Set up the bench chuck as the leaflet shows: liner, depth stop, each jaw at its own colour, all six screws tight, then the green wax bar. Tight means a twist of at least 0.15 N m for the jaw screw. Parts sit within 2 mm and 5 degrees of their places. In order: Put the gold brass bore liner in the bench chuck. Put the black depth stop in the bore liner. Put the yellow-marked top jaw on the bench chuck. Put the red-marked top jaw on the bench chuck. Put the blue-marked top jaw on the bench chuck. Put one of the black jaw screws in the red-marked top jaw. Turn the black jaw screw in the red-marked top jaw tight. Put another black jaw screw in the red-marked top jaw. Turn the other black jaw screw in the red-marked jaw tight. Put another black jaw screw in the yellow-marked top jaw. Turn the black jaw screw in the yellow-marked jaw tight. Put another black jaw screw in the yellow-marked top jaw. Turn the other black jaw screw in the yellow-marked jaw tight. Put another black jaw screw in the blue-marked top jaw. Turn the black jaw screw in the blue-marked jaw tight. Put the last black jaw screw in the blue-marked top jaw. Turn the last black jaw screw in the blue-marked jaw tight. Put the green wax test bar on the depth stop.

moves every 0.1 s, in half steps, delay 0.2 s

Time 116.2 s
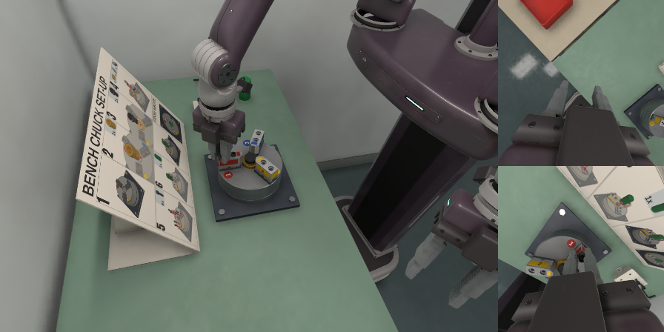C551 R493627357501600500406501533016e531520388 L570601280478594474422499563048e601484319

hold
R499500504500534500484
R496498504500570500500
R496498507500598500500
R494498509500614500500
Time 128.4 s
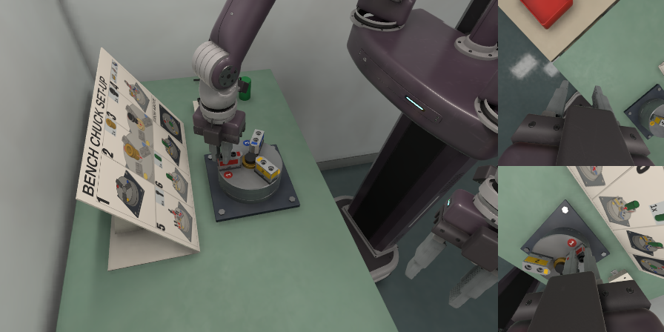C551 R493628357501600500408501538012e531521387 L570601280478594474422499563048e601484318

R496498510501612499500
R497498511501618499500
R499498513500620500500
R502498513500622500500
R503498511499622499500
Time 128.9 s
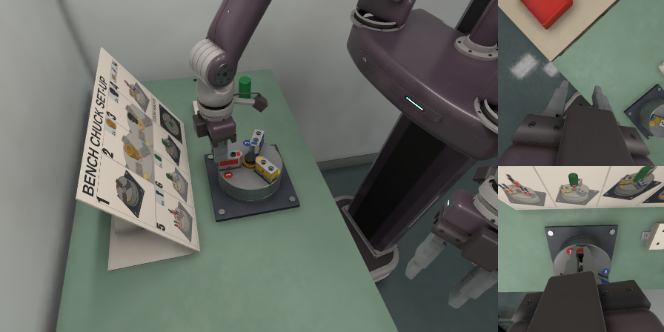C551 R492628359501600500472500596012e530521388 L570602280478594474422499563048e601484318

R506498511499620499500
R506498511500612500500
R504498507500570500500
R504498504500526500500
hold
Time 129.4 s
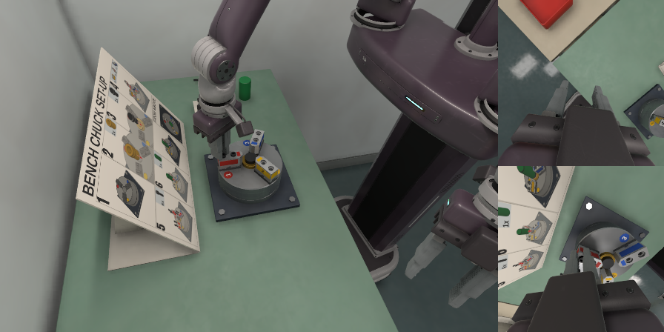C551 R492628361500600500570500571012e530520389 L570601280478594474422499563048e601484318

hold
R500496500500466500514
R499496499500430500503
R499496496500402500500
R499496493500388500500
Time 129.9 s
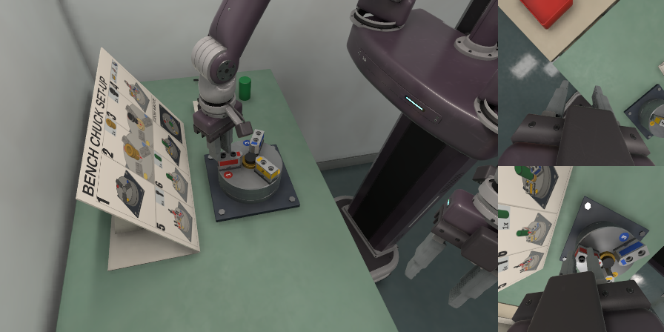C551 R492628361500600500555500583015e531519389 L570601280478594474422499563048e601484319

R499498493500380500500
R501498493500378500500
R504498493499378501500
R507498493499380501500
R508500494500380500500
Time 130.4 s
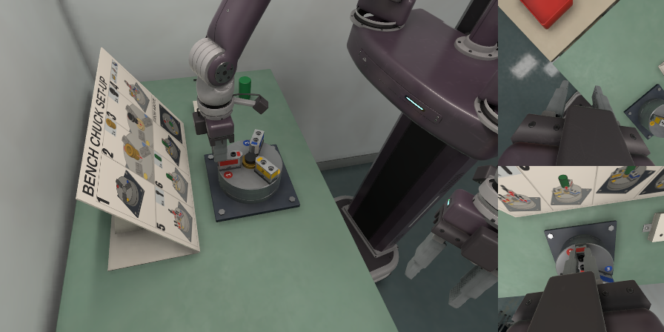C551 R492628359501600500451500587015e531520388 L570601280478594474422499563048e601484318

R507500496500388500500
R504498499500430500500
R503498503499474501500
hold
hold
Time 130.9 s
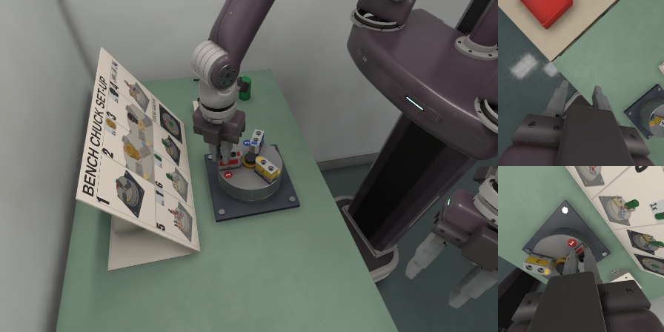C551 R493628357501600500404501529015e531520388 L570601280478594474422499563048e601484318

R499498504501534499485
R496498504501570499500
R494498506501596501500
R493498507501612501500
R494498509500620500500
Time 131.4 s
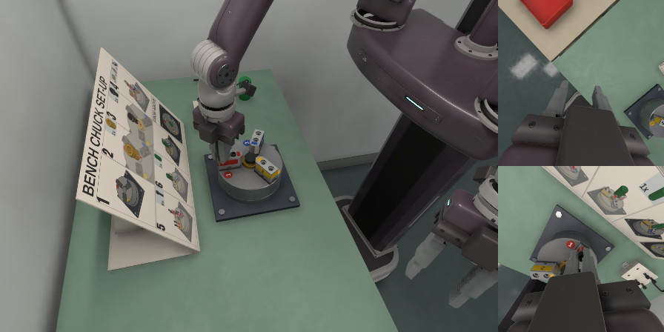C551 R493628358501600500426500567011e531521388 L570601280478594474422499563048e601484318

R496498510499620501500
R499498510499620501500
R500498511500622500500
R503498511500620500500
R503498511500614500500
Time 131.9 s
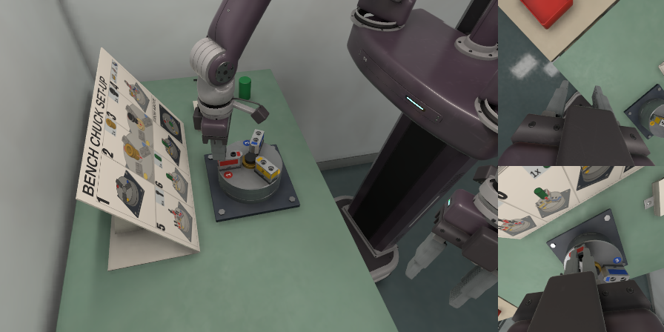C551 R492628360501600500528499596010e530520389 L570601280478594474422499563048e601485318

R503498508500572500500
hold
hold
hold
R499496504500500500514
